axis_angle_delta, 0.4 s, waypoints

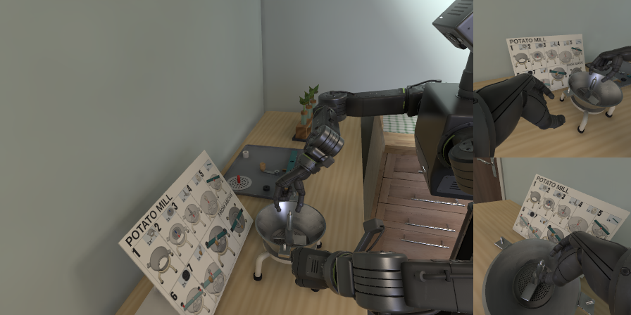R 453 216 1000, -8 41 -91, 97 24 2, 22, tips 13 15 104, 13 64 105, 5 36 62, -8 34 55, -18 33 50. L 367 413 1036, -1 -64 -76, -100 0 0, 23, tips 13 -14 104, 13 -64 105, 5 -36 62, -8 -34 56, -17 -33 50. Base. Camera 340 841 1498, 33 -82 -47, -94 -33 -7

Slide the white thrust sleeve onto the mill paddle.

right position: 7.2 -15.9 -1.5; rotation: 0.21 -0.08 -0.97 20.2; gripper: 2.4; thumb: 0.0 -0.1 0.0; index: -0.1 0.0 0.0; middle: 0.0 0.0 0.0; ring: 0.0 0.0 -0.1; little: 0.0 0.0 0.0
left position: 0.0 -0.1 0.0; thumb: 0.0 0.0 0.0; index: 0.0 0.0 0.0; middle: 0.0 0.0 -0.1; ring: 0.1 0.0 0.0; little: 0.0 0.0 0.0
base: 0.0 0.0 0.0
